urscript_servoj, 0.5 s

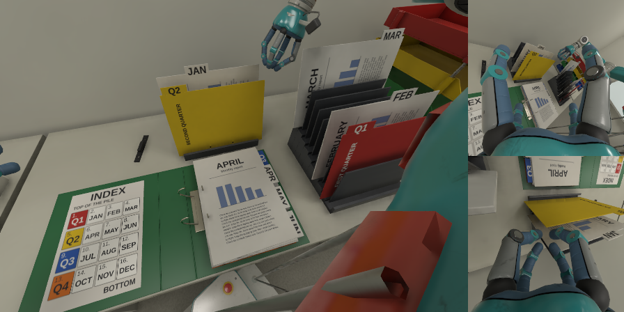R joints 24 54 -15 69 82 -86 -22, 459 -459 974, 7 43 -90, 94 28 20, 19, tips 0 -17 123, 16 0 123, 0 16 123, -16 0 123. L joints 23 43 -41 101 -63 30 -72, 450 90 1074, 31 -93 -18, 6 -17 98, 126, tips 0 73 123, 73 0 123, 0 -73 123, -73 0 123. Torso joints 627. Base. Head -40 52. Camera 133 -48 1214, 47 -40 -79, -64 -77 0
servoj([0.4153, 0.9393, -0.2572, 1.2097, 1.4336, -1.4975, -0.3773]) # right
rq_move(216) # right
set_thumb([0.000, -0.017, 0.123]) # right
set_index([0.016, 0.000, 0.123]) # right
set_middle([0.000, 0.016, 0.123]) # right
set_ring([-0.016, 0.000, 0.123]) # right
servoj([0.4010, 0.7544, -0.7105, 1.7714, -1.1018, 0.5184, -1.2556]) # left
rq_move(0) # left
set_thumb([0.000, 0.073, 0.123]) # left
set_index([0.073, 0.000, 0.123]) # left
set_middle([0.000, -0.073, 0.123]) # left
set_ring([-0.073, 0.000, 0.123]) # left
set_torso([0.627])
set_base([0.000, 0.000, 0.0000])
set_head([-0.6982, 0.9065])

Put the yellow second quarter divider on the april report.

servoj([0.4145, 0.9151, -0.2706, 1.2075, 1.4153, -1.4772, -0.3688]) # right
set_thumb([0.000, -0.016, 0.123]) # right
